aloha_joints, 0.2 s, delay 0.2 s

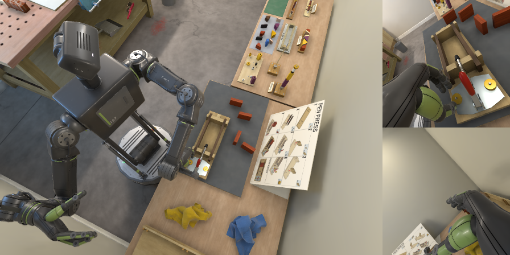R joints 27 42 45 133 -97 87 -94, 375 -320 423, 47 88 -9, 88 -47 5, 96, tips 15 -12 123, 21 106 124, 4 106 125, -13 107 122, -28 104 102. L joints 100 -1 -113 78 -79 107 6, 452 43 84, 12 5 -99, 33 -95 -1, 26, tips 17 -26 124, 24 -68 125, 6 -67 125, -10 -39 62, -22 -39 57. Torso joints 369. Base. Camera 621 -127 1030, -26 30 -92, 79 61 -2
[1.743, -0.026, -1.977, 1.359, -1.374, 1.874, 0.108, 0.27, 0.017, -0.026, 0.124, 0.024, -0.068, 0.125, 0.006, -0.067, 0.125, -0.010, -0.039, 0.062, -0.022, -0.039, 0.057, 0.472, 0.726, 0.789, 2.313, -1.700, 1.520, -1.644, 1.00, 0.015, -0.012, 0.123, 0.021, 0.106, 0.124, 0.004, 0.106, 0.125, -0.013, 0.107, 0.122, -0.028, 0.104, 0.102, 0.369, 0.000, 0.000, 0.000]

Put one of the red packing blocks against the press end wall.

[1.865, 0.100, -1.922, 1.563, -1.419, 1.922, 0.076, 0.28, 0.016, -0.026, 0.124, 0.024, -0.068, 0.125, 0.007, -0.068, 0.125, -0.010, -0.040, 0.065, -0.021, -0.040, 0.059, 0.472, 0.726, 0.788, 2.314, -1.701, 1.519, -1.643, 1.00, 0.015, -0.012, 0.123, 0.021, 0.106, 0.124, 0.004, 0.106, 0.125, -0.013, 0.107, 0.122, -0.028, 0.104, 0.102, 0.369, 0.000, 0.000, 0.000]
